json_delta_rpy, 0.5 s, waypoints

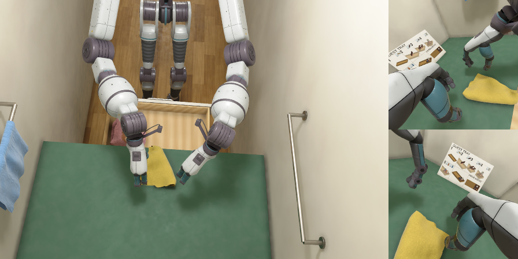R 860 -115 909, 1 11 -99, 100 -8 0, 56, tips 22 20 153, 30 96 154, 6 96 155. L 867 70 971, -15 -5 -99, -77 63 8, 60, tips 21 -17 153, 30 -98 155, 5 -98 155. Base. Camera 1405 -96 2385, -45 13 -88, 6 99 11

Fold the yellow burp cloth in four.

{"right": {"position": {"x": -0.8, "y": 17.2, "z": -4.8}, "rotation": {"roll": -1.0, "pitch": -0.3, "yaw": 0.0}, "grip": 0.39, "thumb": {"thumb_x": 0.0, "thumb_y": 4.0, "thumb_z": 0.0}, "index": {"index_x": 0.0, "index_y": -3.5, "index_z": 0.5}, "middle": {"middle_x": 0.5, "middle_y": -3.7, "middle_z": 0.0}}, "left": {"position": {"x": 0.8, "y": 10.2, "z": 5.1}, "rotation": {"roll": -0.3, "pitch": -2.7, "yaw": 1.9}, "thumb": {"thumb_x": 0.1, "thumb_y": 0.3, "thumb_z": 0.1}, "index": {"index_x": 0.0, "index_y": 0.1, "index_z": 0.0}}}
